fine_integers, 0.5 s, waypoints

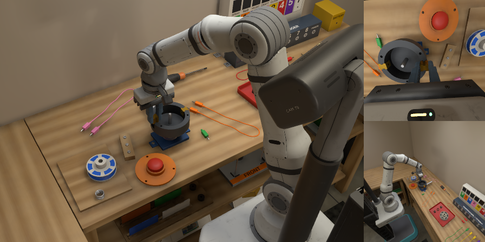R 509 130 970, 1 0 -100, 0 100 0, 18. Base. Camera -334 593 1920, 59 -39 -71, -53 -84 2
50918,12969,97013,32,31308,18,1792,0,0,0

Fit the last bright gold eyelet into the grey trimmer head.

50869,12913,96662,388,31370,-19,0,8,-5,3
